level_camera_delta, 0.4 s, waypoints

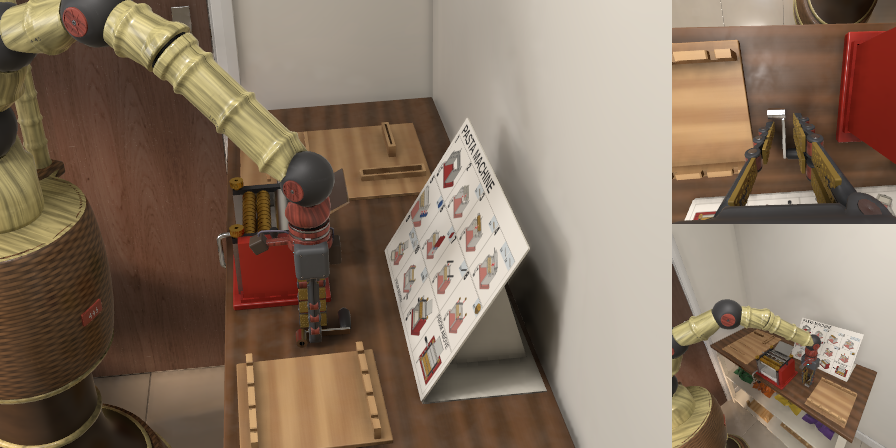R -83 996 1308, -2 100 4, -9 -4 99, 30. Base. Camera 1026, -2 52 85, 100 5 0

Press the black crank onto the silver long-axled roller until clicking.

R499505501500500500470 B500500500
